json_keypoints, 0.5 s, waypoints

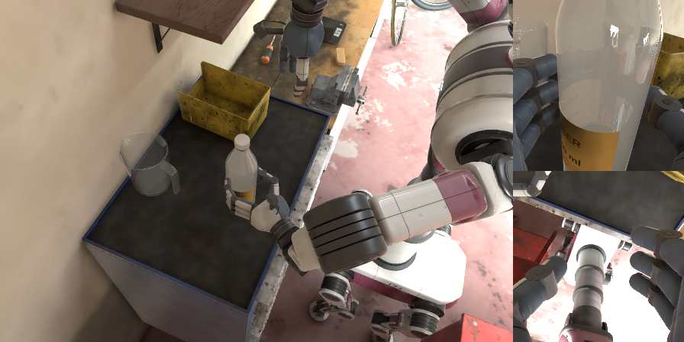R 469 129 362, 0 0 -100, 45 -89 0, 53, tips 0 -36 145, 23 35 146, 0 35 146, -23 35 146. L 518 283 135, 85 -52 0, -52 -85 0, 67, tips 0 46 145, 23 -39 147, 0 -39 147, -23 -39 146. Camera 326 771 957, 17 -53 -83, -92 -38 5
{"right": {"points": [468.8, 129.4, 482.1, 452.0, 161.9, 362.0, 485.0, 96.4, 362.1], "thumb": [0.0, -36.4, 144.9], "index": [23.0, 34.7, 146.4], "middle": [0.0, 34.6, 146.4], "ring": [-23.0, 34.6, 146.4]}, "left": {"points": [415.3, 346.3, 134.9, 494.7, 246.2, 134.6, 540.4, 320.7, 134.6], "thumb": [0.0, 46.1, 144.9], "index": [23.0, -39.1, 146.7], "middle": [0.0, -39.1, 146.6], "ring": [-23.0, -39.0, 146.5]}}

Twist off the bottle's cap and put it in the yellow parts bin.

{"right": {"points": [479.1, 139.5, 461.1, 473.3, 175.8, 341.0, 484.1, 102.7, 341.1], "thumb": [0.0, -36.4, 145.0], "index": [23.0, 35.5, 146.4], "middle": [0.0, 35.5, 146.4], "ring": [-23.0, 35.5, 146.4]}, "left": {"points": [403.2, 253.4, 137.1, 457.1, 140.2, 136.8, 511.0, 189.3, 136.8], "thumb": [0.0, 28.8, 143.2], "index": [23.0, -29.0, 145.7], "middle": [0.0, -28.9, 145.5], "ring": [-23.0, -29.9, 145.5]}}
